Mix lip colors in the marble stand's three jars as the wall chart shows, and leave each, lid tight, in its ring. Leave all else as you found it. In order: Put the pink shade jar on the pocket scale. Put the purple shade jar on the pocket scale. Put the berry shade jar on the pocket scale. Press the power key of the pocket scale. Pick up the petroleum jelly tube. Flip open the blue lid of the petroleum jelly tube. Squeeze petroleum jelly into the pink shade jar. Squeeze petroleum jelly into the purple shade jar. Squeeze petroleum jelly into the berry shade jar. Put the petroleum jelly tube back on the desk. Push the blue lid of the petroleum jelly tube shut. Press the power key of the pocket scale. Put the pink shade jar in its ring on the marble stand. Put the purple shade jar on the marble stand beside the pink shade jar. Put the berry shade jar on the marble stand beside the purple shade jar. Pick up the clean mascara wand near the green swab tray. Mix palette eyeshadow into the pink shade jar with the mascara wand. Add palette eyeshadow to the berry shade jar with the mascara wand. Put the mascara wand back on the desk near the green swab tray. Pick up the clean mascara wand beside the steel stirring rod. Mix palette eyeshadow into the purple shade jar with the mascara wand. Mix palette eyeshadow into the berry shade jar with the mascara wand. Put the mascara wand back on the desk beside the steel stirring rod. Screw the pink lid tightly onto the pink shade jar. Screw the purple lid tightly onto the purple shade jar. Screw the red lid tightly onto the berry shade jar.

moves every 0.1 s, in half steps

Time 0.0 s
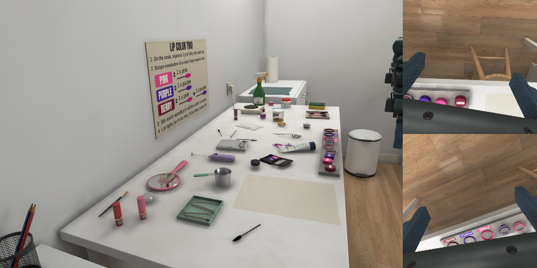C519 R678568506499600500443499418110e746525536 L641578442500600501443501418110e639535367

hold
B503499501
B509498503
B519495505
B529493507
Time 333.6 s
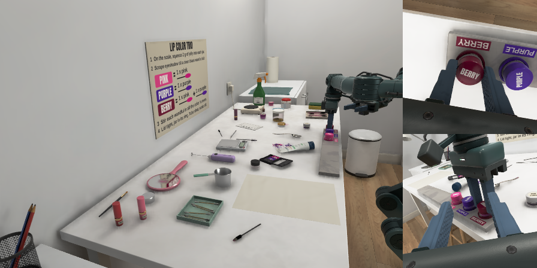C519 R670586571410500456456500590046e778560634 L646606563499600500445500417033e639547488

L499514498498594501500
L499514498500594500500
L499514498500594500500
L499514498498564501500
L499514498498526501500
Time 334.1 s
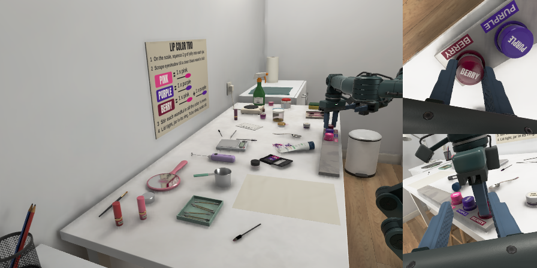C519 R670586571410500456456500590046e778560634 L646606563499600500404499473033e639547488

hold
hold
R497502499 L499504498
R493502497 L499492498500494500500
R489500495 L499480498500464500500
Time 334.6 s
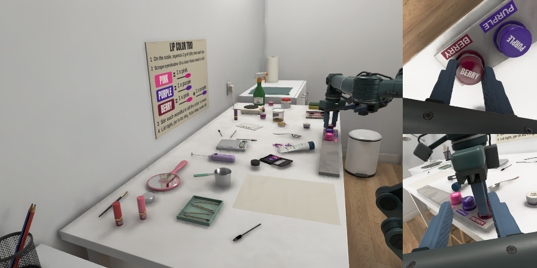C519 R669586571410500456456500590046e778561634 L646605563499600500405499469033e639546488

R488498493 L501470497500428500500
R488500496 L503472498502404499500
R488502496 L502474499502394499500
R487500494 L503476498500390500500
R488500493 L504478499500388500500
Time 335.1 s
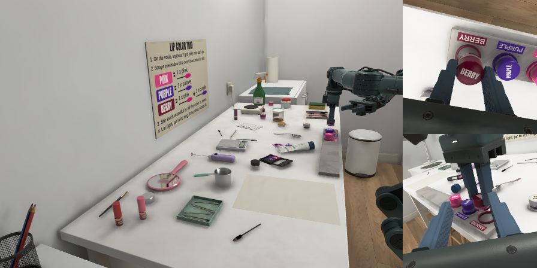C519 R666586569410500456456500590046e775564634 L647598562499600499467499405033e639542487

R488502493 L504478499502388499500
R488502493 L504478499502390499500
R487500494 L503478498500390500500
R487500494 L504478499500388500500
R489500495 L503478501500388500500
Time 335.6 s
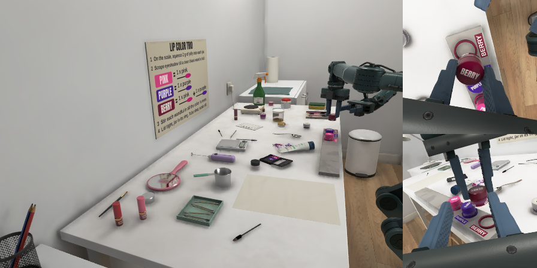C519 R663586568410500456456500590046e771567634 L648592562500600499565499424033e639539487

R489502495 L503478498502388499500
R487502494 L503480498502390499500e501476497
R487500494 L502478499500388500500
R488500493 L503478501500388500500
R488502493 L504480499500388500500
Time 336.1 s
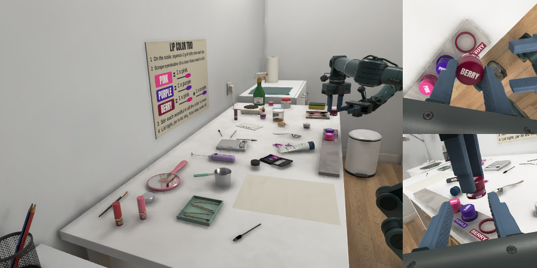C519 R659586566410500456456500590046e768569634 L649586562501600500599499517033e639533487

R487500494 L503478498500388500500
R489500495 L503478498500394500500
R492500496 L502482499500414500500
R493500497 L502490499500440500500
L500494500500468500500
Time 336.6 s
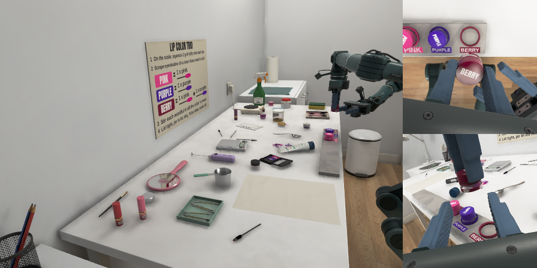C519 R657586565410500456456500590046e765571634 L649582561500600500559500581033e640529486

hold
L500500500500498500500
hold
hold
R472492490500502500497
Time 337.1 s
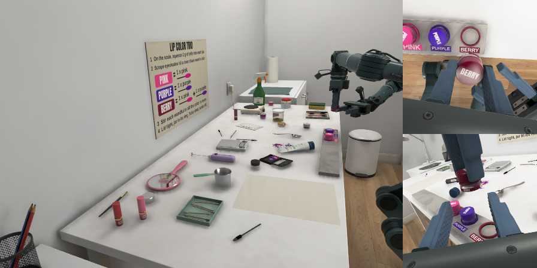C519 R656586565410500456456500590046e764571634 L649582561500600500557500582033e640528486

R445486482501502502497
R442492478
R459498482
R479500490
R493500497
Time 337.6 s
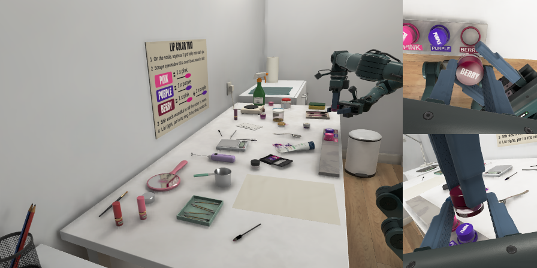C519 R645585561410500457457499590043e751573633 L649582561500600500557500582033e640528486

hold
hold
R500500500500500500460
R500500500500500500460
R500500500500500500460
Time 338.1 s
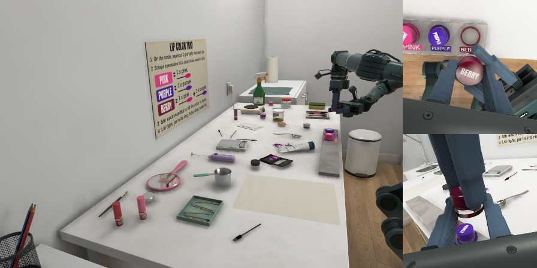C519 R645584561410500457457499590032e751573633 L649582561500600500557500582033e640528486

hold
hold
hold
hold
L500500500500540500500
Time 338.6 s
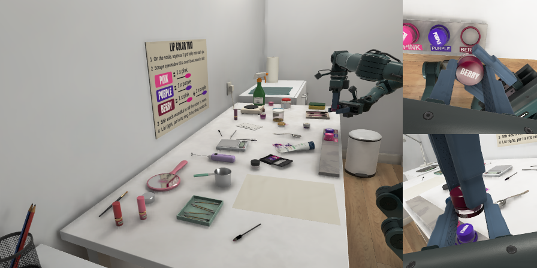C519 R645584561410500457457499590032e751573633 L649582561500600500559500580033e640528486

L500500500500582500500
L500500500500598500500
L500500500500598500500
L500500500500598500500
L500500500498598501500
